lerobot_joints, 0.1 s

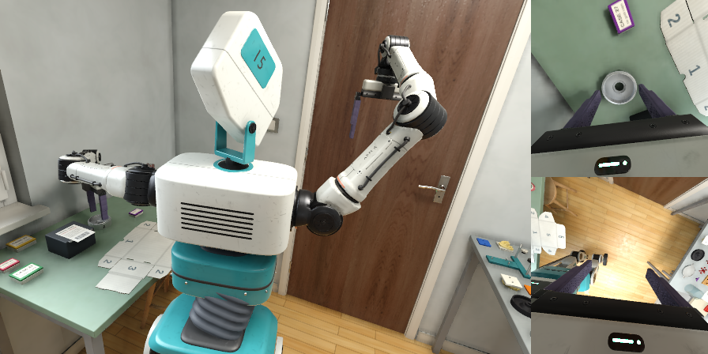R joints 0 146 20 74 -35 115 -172, 330 -385 1358, 0 0 -100, 0 -100 0, 128. L joints 73 73 -86 48 95 -78 -53, 411 676 862, 0 0 -100, -46 -89 0, 89. Torso joints 388. Base. Camera -633 -168 1566, 92 11 -38, 15 -98 9
{"right_j1.pos": 0.5, "right_j2.pos": 146.0, "right_j3.pos": 20.4, "right_j4.pos": 73.6, "right_j5.pos": -35.2, "right_j6.pos": 115.3, "right_j7.pos": -172.3, "right_grip.pos": 100, "left_j1.pos": 72.9, "left_j2.pos": 73.1, "left_j3.pos": -85.5, "left_j4.pos": 48.1, "left_j5.pos": 94.6, "left_j6.pos": -77.8, "left_j7.pos": -53.2, "left_grip.pos": 70, "t1.pos": 388.4, "forward.pos": 0.0, "left.pos": 0.0, "turn_left.pos": 0.0}

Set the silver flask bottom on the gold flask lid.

{"right_j1.pos": 0.5, "right_j2.pos": 146.0, "right_j3.pos": 20.4, "right_j4.pos": 73.6, "right_j5.pos": -35.2, "right_j6.pos": 115.3, "right_j7.pos": -172.3, "right_grip.pos": 100, "left_j1.pos": 71.4, "left_j2.pos": 72.5, "left_j3.pos": -85.5, "left_j4.pos": 47.2, "left_j5.pos": 95.2, "left_j6.pos": -76.5, "left_j7.pos": -53.6, "left_grip.pos": 81, "t1.pos": 388.4, "forward.pos": 0.0, "left.pos": 0.0, "turn_left.pos": 0.0}
